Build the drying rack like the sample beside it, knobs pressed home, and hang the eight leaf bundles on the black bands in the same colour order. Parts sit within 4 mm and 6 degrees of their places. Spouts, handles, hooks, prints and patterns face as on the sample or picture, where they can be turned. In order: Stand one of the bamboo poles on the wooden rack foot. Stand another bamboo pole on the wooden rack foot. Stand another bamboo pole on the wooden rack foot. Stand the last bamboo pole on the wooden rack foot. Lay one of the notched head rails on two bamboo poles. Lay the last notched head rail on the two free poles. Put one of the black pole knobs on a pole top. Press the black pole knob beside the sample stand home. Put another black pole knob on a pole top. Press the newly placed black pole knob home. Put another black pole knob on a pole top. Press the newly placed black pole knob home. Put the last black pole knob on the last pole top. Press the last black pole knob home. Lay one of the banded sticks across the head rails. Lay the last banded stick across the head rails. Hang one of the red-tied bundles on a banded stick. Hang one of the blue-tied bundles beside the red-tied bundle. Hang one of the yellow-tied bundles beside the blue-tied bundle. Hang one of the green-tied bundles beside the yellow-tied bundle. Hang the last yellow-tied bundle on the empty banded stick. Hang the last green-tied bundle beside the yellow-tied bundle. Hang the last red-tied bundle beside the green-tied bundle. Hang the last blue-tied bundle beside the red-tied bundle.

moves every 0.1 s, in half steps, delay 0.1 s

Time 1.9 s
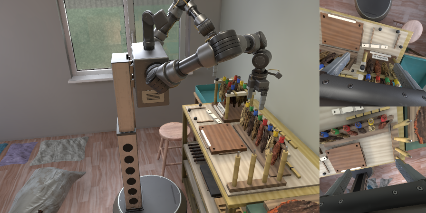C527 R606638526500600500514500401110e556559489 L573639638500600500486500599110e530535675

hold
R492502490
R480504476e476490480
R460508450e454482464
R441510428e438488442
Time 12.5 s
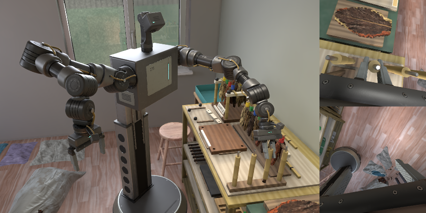C527 R428650438500600500439500421110e383562477 L616683481508585448401501487020e588609575

L498434510500496500500
L498448540500480500500
L499456572500462502500
L497464604500448502500
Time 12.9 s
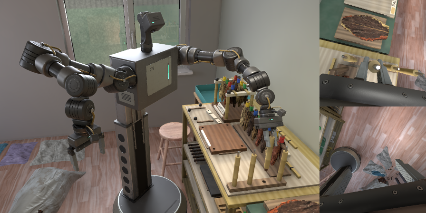C527 R428651438500600500439500421110e383562477 L615669484511585448402501481020e591598580

L495474622500438500500
L493484632500434500500
L491488632500432500500e520468554
L491494632502432502500e506458536
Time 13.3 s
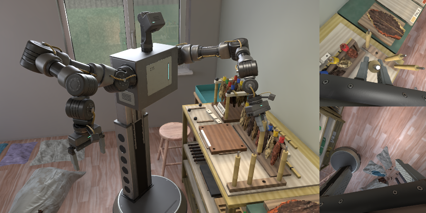C527 R428650439500600500439500421110e383562477 L614663508531584456418500443020e601591597

L491496634502432502500e488434520
L491498638502430500500e472412508
L489498640502430500500e462408500
L487500640502430502500e458416496
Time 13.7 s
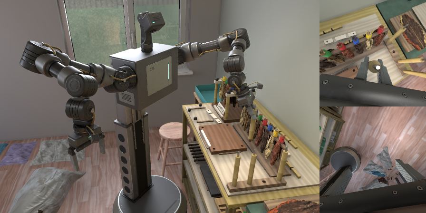C527 R428650438500600500439500421110e383562477 L612662536547584475454499411020e600578603

L487502640502430502500e468440500
L487504640504430502500e472450502
L487506642504430502500e480462508
L485506642502428500500e494478518
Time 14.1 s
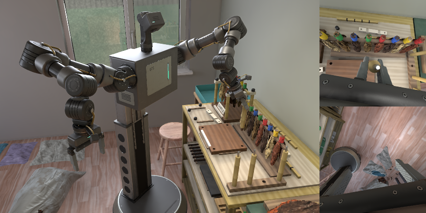C527 R428650438500600500439500421110e383562477 L609662564553585500501499400020e594564604

L483508640502430500500e508494530
L481514638502430500500e518502540
L481518634502432502500e524510548
L481526626502436502500e528518550
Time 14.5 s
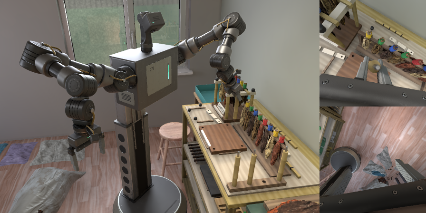C527 R428650438500600500439500421110e383562477 L605664593546585525548499413020e594561611

L483536610500444500500
L487540572500462500500
L492536536502480500500
L498522510
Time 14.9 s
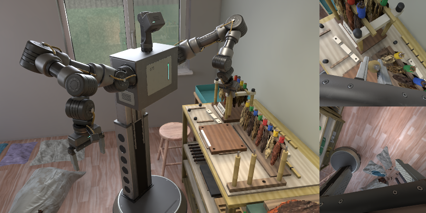C527 R428650439500600500439500421110e383562477 L602670615534585540578499437020e600566620

hold
hold
L498498502
hold
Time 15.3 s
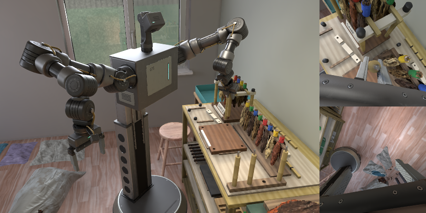C527 R428650438500600500439500421110e383562477 L602673616532585542579500439020e602569619

hold
L500524498498500502500
L500546498
L500554500
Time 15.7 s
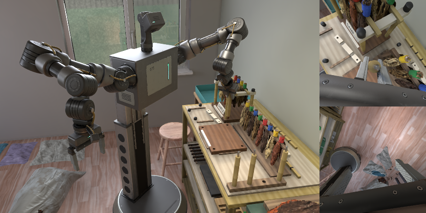C527 R428650438500600500439500421110e383562477 L602675616532585542579500439020e602570619

L502550500
L500542502
L498530502
L498514500
